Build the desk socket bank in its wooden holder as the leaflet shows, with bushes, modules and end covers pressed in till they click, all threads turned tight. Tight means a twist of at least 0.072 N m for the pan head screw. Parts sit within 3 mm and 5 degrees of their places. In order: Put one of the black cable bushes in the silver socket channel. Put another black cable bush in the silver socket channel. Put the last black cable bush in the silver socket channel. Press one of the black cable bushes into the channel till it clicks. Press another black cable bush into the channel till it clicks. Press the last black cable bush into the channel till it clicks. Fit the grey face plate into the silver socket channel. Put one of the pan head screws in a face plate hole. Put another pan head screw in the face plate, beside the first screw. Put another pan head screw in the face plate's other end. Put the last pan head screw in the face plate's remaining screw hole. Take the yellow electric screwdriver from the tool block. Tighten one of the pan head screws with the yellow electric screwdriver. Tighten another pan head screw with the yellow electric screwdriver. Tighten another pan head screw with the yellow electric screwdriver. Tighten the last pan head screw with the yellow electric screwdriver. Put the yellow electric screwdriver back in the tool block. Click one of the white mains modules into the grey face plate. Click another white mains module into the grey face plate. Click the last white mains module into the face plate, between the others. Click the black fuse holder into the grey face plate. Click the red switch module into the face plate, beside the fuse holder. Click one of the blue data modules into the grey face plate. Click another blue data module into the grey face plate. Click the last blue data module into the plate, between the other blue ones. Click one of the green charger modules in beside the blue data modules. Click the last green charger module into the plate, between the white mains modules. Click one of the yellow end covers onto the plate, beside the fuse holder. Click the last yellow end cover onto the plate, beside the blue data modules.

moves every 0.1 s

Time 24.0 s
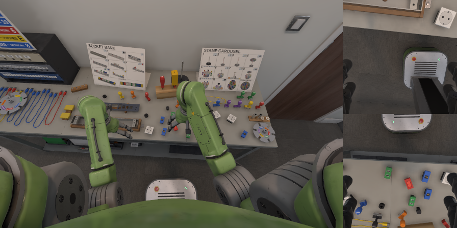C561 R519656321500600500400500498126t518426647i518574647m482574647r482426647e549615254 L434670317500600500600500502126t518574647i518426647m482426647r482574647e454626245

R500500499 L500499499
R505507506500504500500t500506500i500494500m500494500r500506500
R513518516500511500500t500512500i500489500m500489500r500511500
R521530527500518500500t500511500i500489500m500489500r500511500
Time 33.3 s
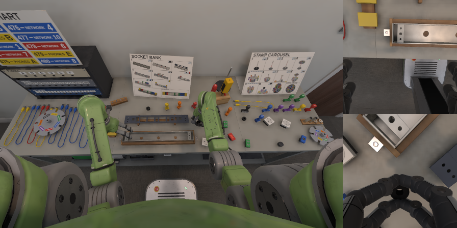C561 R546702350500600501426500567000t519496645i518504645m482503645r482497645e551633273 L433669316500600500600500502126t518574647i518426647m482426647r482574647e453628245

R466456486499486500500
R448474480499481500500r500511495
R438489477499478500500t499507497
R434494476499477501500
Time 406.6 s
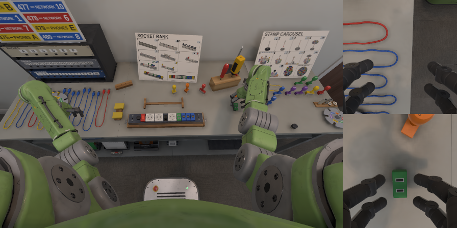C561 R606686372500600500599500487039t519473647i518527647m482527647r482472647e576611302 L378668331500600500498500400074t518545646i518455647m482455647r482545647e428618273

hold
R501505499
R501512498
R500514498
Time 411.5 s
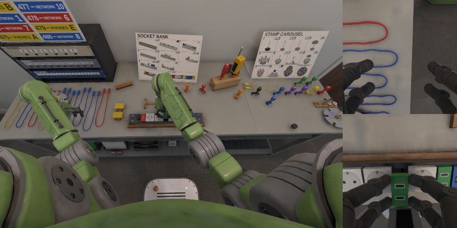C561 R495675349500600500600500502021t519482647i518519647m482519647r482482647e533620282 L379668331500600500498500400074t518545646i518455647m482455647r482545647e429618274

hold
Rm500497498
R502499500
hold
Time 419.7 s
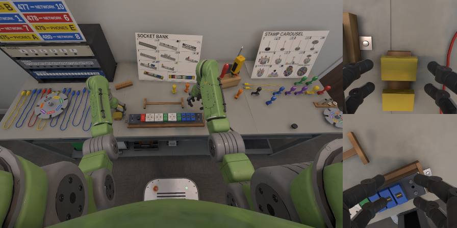C561 R540668360500600500593500463039t518472647i518527646m482527646r482473646e548618284 L420689358500600499400500498074t518545646i518455647m482455647r482545647e442627284

L502514497
L501510499501500500500
hold
hold
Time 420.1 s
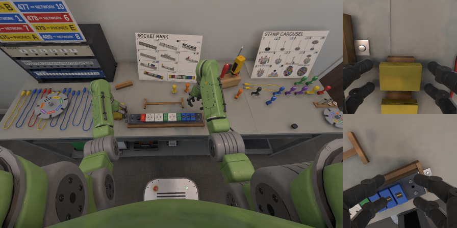C561 R540668360500600500593500463039t518472647i518527646m482527646r482473646e548618284 L420694357500600500400500498074t518545646i518455647m482455647r482545647e442628283

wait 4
L500499499
hold
hold
L500499499t500494500i500506500m500506500r500494500
Lt500488500i500511500m500511500r500489500
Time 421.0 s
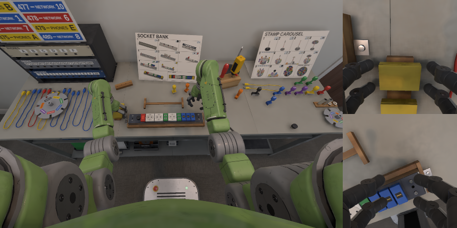C561 R540668360500600500593500463039t518472647i518527646m482527646r482473646e548618284 L420694357500600500400500498068t518542646i518458647m482458647r482542647e442628283

Lt500494500i500508500m500508500r500492500
Lt500481497i500527494m500527494r500473494
Lt500497500i500503500m500503500r500497500
Lt500488498i500516497m500517497r500483497
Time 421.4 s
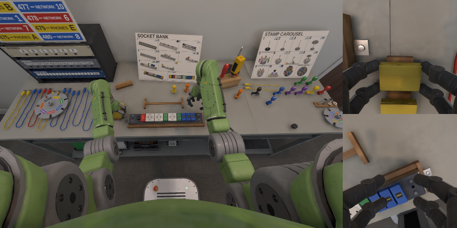C561 R540668360500600500593500463039t518472647i518527646m482527646r482473646e548618284 L420694357500600500400500498054t518535646i518465646m482465646r482535646e442628283

Lt500474492i500536487m500536487r500463487
Lt500466487i500547479m500547479r500453479
Lt500472490i500540484m500541484r500459484
L500496499t500477494i500534489m500534489r500466489
L500480499t500482496i500529492m500528492r500472492
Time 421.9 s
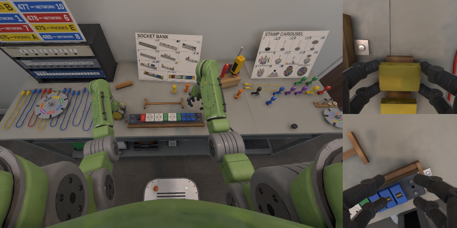C561 R540668360500600500593500463039t518472647i518527646m482527646r482473646e548618284 L420692357500600500400500498052t518534646i518466646m482466646r482534646e442628283

L501463499500501500500t500484497i500525494m500525494r500476494
L504454498500508500500t500486497i500522495m500522495r500478495
L508455496500517500500i500521495m500521495r500479495
L514466494499528500500t501487497i500520495m500520495r500480495
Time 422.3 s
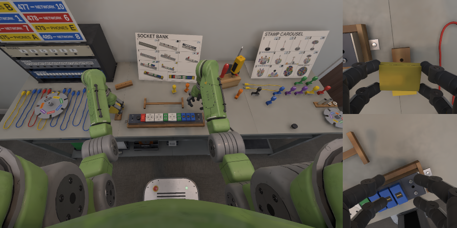C561 R540668360500600500593500463039t518472647i518527646m482527646r482473646e548618284 L422675357499600501401499514053t518534646i518466646m482466646r482534646e443624282

L520478492499536500500
L525490491499539499500t500486497i500521495m500521495r500479495e509506495
L527496490499539499500
L527499490499540500500t500485497i500522495m500522495r500477495
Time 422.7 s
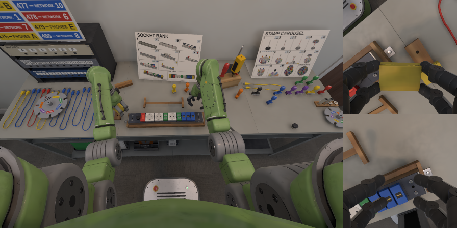C561 R540667360500600500593500463039t518472647i518527646m482527646r482473646e548618284 L432670353500600500423500564053t518534646i518466646m482466646r482534646e446625280

L527499490500540500500
L526504489500540500500
L524509490500539500500
L522514491499539500500t500486497i500521495m500521495r500478495
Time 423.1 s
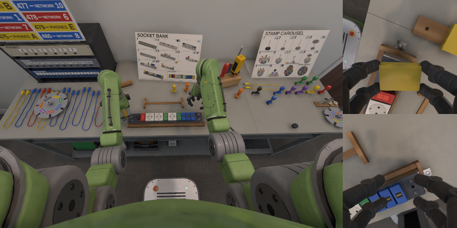C561 R540667360500600500593500463039t518472647i518527646m482527646r482473646e548618284 L442672349500600500471499596053t519534646i518466646m482466646r482534646e450628275

L517518493499536500500
L510517496500523499500
L504513498
L500510499
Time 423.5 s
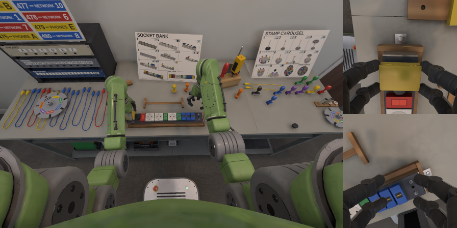C561 R540667360500600500593500463039t518472647i518527646m482527646r482473646e548618284 L446679348500600500498500600053t519534646i518466646m482466646r482534646e451632273

L499508499
L500504499
hold
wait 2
L500500499
